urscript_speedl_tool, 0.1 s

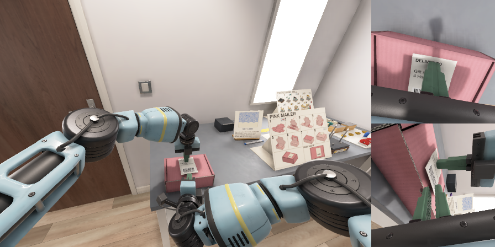R 16 437 342, 6 29 95, -4 -95 30, 9. L 3 444 458, -2 100 9, 99 1 16, 0. Base. Camera 530, 0 47 88, 100 0 0

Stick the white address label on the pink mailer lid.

speedl(in_tool([-0.079, -0.068, -0.006, 0.05, 0.72, -0.11]), a=5) # right
rq_move(254) # right
speedl(in_tool([0.000, 0.000, 0.000, 0.00, 0.00, 0.00]), a=5) # left
rq_move(254) # left
set_base([0.000, 0.000, 0.00])
